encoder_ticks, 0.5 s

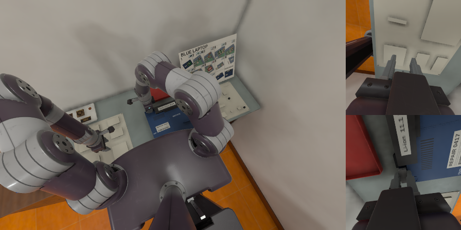R joints -23 34 55 68 0 23 113, 414 -40 70, -1 0 -100, -100 0 1, 20. L joints 16 27 43 118 1 -7 73, 283 252 102, 0 0 -100, 100 0 0, 40. Torso joints 815. Base. Camera -3 -22 863, 37 -16 -91, -40 -92 0
1789,2439,2679,2820,2050,2306,3332,20,2226,2350,2537,3389,2060,1965,2881,40,815,0,0,2048

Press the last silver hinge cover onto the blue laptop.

1788,2451,2682,2813,2051,2295,3332,15,2226,2350,2537,3389,2060,1965,2881,40,815,0,0,2048
